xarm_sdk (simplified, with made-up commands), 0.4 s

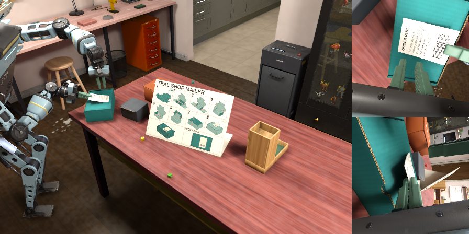R 513 -17 109, 95 -3 -30, 30 1 96, 0. L 590 19 150, 0 0 -100, -100 3 0, 18. Base. Camera 870 -1564 1006, 7 81 -58, 99 -12 -3
right.set_servo_cartesian([513.0, -17.3, 108.5, 107.2, 1.0, 88.4])
right.set_gripper_position(1)
left.set_servo_cartesian([590.3, 18.6, 149.6, -180.0, 0.2, -91.5])
left.set_gripper_position(139)
base.move(0.0, 0.0, 0.0)

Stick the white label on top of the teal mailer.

right.set_servo_cartesian([508.8, -17.5, 96.5, 107.3, 1.0, 88.4])
right.set_gripper_position(23)
left.set_servo_cartesian([589.3, -22.2, 97.8, -179.8, 0.2, -91.5])
base.move(0.0, 0.1, 0.0)
